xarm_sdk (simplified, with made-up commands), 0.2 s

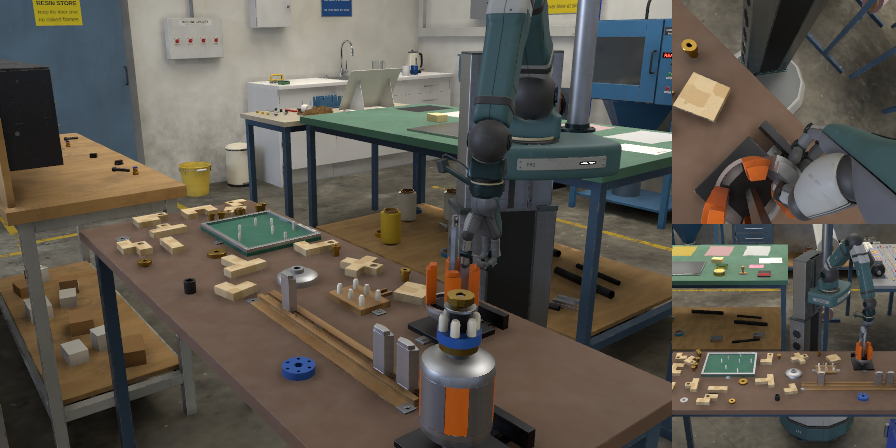R 414 -246 138, 31 -51 -80, -42 68 -60, 12, tips 18 55 118, 24 81 98, 4 83 104. Base. Camera 1526 -570 569, -95 7 -29, 8 100 -2
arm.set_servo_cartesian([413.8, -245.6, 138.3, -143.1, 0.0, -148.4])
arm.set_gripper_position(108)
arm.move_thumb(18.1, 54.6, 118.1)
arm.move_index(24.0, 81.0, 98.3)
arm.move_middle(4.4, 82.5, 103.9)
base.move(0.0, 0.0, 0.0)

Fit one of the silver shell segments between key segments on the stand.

arm.set_servo_cartesian([414.3, -246.4, 137.4, -143.1, 0.0, -148.4])
arm.set_gripper_position(0)
arm.move_thumb(20.0, 66.1, 111.3)
arm.move_index(23.8, 78.7, 98.3)
arm.move_middle(4.4, 79.7, 103.7)
